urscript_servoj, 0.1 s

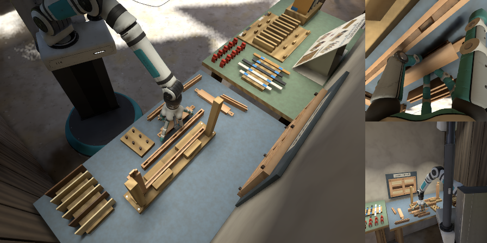R joints -34 53 87 0 40 -166, 555 339 22, 0 0 -100, -94 -34 0, 39, tips 0 -28 147, 108 -35 133, 15 23 147, -15 23 146, -105 -34 136. Torso joints 649. Base. Camera 1062 98 934, -46 27 -85, 44 90 5
servoj([-0.6002, 0.9249, 1.5101, -0.0026, 0.7027, -2.8915])
rq_move(192)
set_thumb([0.000, -0.028, 0.147])
set_index([0.108, -0.035, 0.133])
set_middle([0.015, 0.023, 0.147])
set_ring([-0.015, 0.023, 0.146])
set_little([-0.105, -0.034, 0.136])
set_torso([0.649])
set_base([0.000, 0.000, 0.0000])

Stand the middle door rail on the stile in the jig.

servoj([-0.6006, 0.9082, 1.5166, -0.0023, 0.7125, -2.8913])
rq_move(216)
set_thumb([0.000, -0.014, 0.141])
set_index([0.106, -0.035, 0.134])
set_middle([0.012, 0.012, 0.143])
set_ring([-0.012, 0.012, 0.142])
set_little([-0.102, -0.034, 0.138])
